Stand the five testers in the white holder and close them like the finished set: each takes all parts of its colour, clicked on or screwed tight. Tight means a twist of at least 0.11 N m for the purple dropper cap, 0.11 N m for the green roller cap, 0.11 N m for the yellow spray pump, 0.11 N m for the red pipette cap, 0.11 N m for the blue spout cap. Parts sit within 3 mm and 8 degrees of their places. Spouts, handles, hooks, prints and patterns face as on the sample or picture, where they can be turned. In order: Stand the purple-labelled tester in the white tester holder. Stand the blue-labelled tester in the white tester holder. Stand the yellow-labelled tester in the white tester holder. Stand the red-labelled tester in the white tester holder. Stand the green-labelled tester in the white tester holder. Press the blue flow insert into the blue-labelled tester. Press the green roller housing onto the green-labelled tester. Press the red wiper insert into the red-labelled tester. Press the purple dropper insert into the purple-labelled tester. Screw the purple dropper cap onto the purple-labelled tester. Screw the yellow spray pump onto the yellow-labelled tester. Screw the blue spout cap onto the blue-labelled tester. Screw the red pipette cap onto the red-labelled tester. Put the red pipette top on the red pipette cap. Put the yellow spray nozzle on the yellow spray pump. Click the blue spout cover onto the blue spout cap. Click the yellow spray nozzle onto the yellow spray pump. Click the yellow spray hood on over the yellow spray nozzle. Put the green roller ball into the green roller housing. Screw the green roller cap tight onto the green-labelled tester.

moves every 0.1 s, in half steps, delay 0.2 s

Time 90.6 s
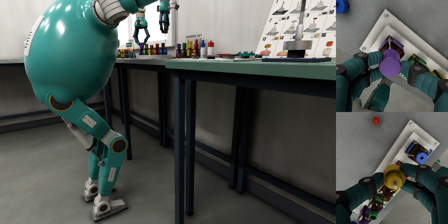C516 R496467561499600500471500404017t500483644i512518646m488517646e519420490 L457481595499600499590500457017t500517644i512482646m488483646e400420644

L499500498500602500500
L499500498500600500500e501510504
L497500500500600500500
Rt500531483i500469484 L497500500500600500500
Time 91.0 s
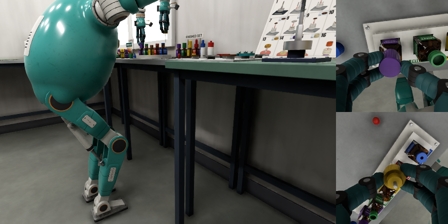C516 R496467561499600500471500404017t500483644i512518646m488517646e519420490 L457482595499600500536500407017t500517644i512482646m488483646e402424646

L497500500498600501500
L498500501498600501500e501514504
L498500501500602500500
L498500501500602500500
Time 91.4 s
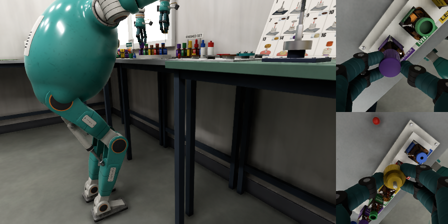C516 R496467561499600500471500404017t500483644i512518646m488517646e519420490 L457482595499600500462499407017t500517644i512482646m488483646e402427647

L498500501500600500500e504514502
L498502501500600500500
L498502501498598501500e501510502
L500500503500582503500t500469483i500529486
